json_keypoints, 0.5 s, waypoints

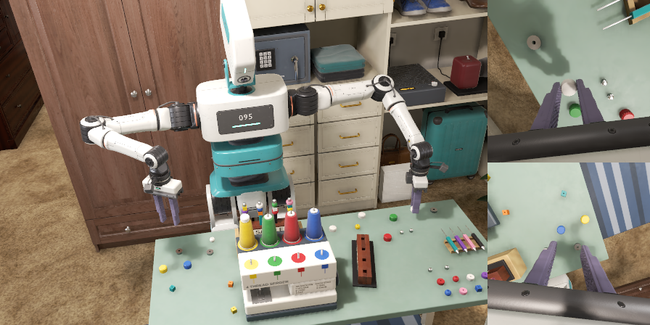R 336 -312 232, 0 0 -100, -50 -86 0, 44. L 254 623 61, 0 1 -100, 96 -27 0, 29. Base. Camera 1663 -105 1270, -84 5 -54, 11 99 -9
{"right": {"points": [335.5, -312.4, 351.7, 351.9, -284.8, 231.7, 319.6, -340.2, 231.7]}, "left": {"points": [254.1, 622.3, 181.1, 277.9, 616.8, 61.1, 231.0, 629.8, 61.1]}, "base": [0.0, 0.0, 0.000]}

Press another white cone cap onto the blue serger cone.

{"right": {"points": [335.4, -312.4, 351.8, 351.8, -284.8, 231.8, 319.5, -340.1, 231.7]}, "left": {"points": [326.4, 472.8, 280.6, 345.2, 467.9, 160.5, 306.8, 478.5, 160.6]}, "base": [0.1, 0.0, 0.000]}
